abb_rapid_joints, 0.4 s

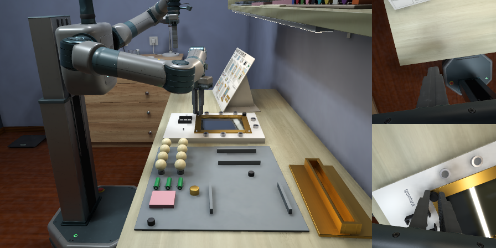R joints 81 24 -85 110 83 -95 -153, 530 -48 50, 0 0 -100, 85 -52 0, 18. L joints 120 67 -86 128 -61 106 -114, 402 340 301, 0 0 -100, 0 -100 0, 0. Torso joints 635. Base. Camera 557 -1406 512, -6 93 -36, 100 5 -3
T_ROB_R: MoveAbsJ [80.7,23.6,-84.5,110.3,82.5,-94.6,-152.6], vmax, fine, tool0;
T_ROB_R: g_MoveTo 17.8;
T_ROB_L: MoveAbsJ [120.0,66.6,-86.5,128.2,-60.8,105.9,-113.6], vmax, fine, tool0;
T_ROB_L: g_MoveTo 0.0;
Set_torso [635.1];
Set_base [0.0,0.0,0.0];

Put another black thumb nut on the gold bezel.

T_ROB_R: MoveAbsJ [80.4,23.6,-84.7,110.2,82.1,-94.3,-152.7], vmax, fine, tool0;
T_ROB_R: g_MoveTo 9.7;
T_ROB_L: g_MoveTo 0.2;
Set_base [0.0,-0.1,0.0];
